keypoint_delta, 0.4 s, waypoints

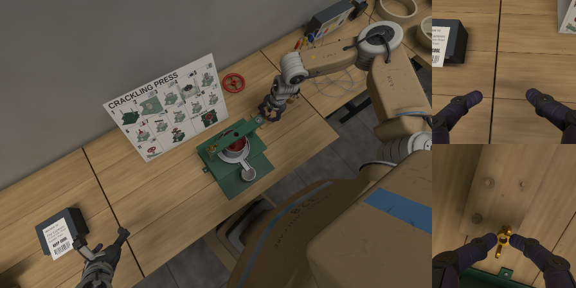R 237 800 414, -1 100 0, 80 1 -60, 13, tips 0 -16 146, 0 13 147. L -300 654 -62, -31 87 39, 77 0 63, 52, tips 0 35 146, 0 -34 147. Base. Camera 855, 1 94 34, 100 -1 0

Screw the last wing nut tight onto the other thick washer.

R475431489507500483493500513t500505499i500492497 L500500500503500503496500497t500500500i500499500 B500500500
